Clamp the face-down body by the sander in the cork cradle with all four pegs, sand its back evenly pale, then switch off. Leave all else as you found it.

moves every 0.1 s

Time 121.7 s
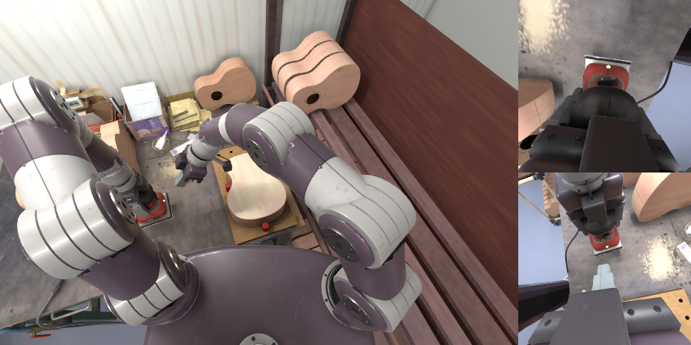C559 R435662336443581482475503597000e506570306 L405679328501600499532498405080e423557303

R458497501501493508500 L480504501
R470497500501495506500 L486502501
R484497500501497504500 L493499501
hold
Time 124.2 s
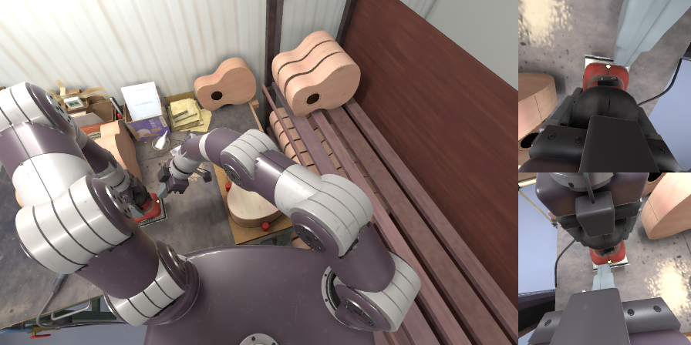C559 R419677332440577478468501595000e495589308 L400681329500600499531499405080e419560304

R485508492
R489501494
R494498497
hold
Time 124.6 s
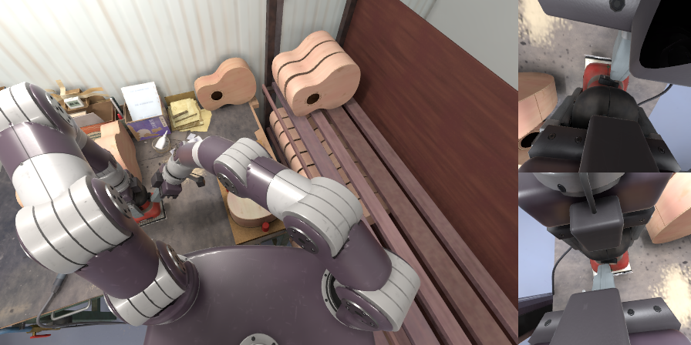C559 R415680331440577479468501595000e492592307 L400681329499600499531500405080e419560304

R506497500
R515495503
R521486507
R522477508
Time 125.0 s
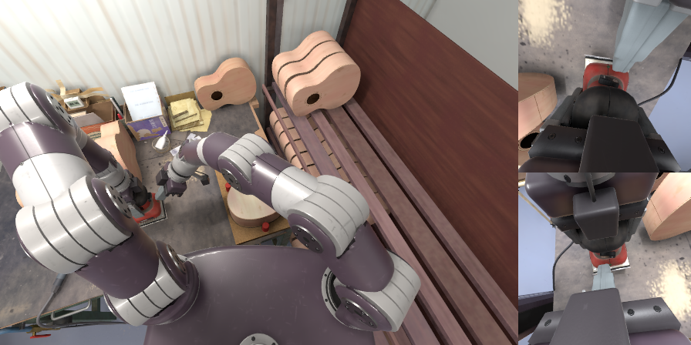C559 R418678332439577479468501595000e495589308 L400681329500600499531499405080e420560304

R517470507
R512467506500500500500
R508470504
R505477503
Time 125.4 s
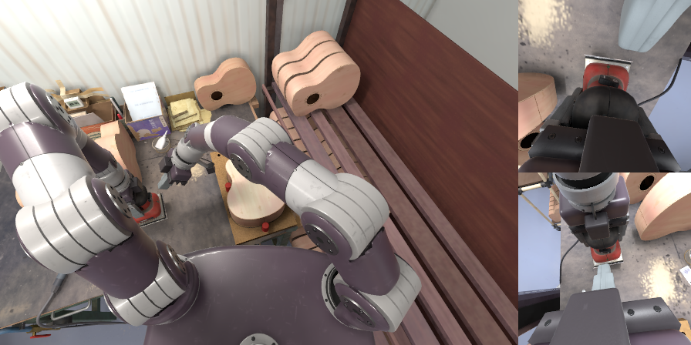C559 R424665336439576480468500595000e499579307 L400681329500600499531499405080e419560304

R503487501
R502494500
hold
hold
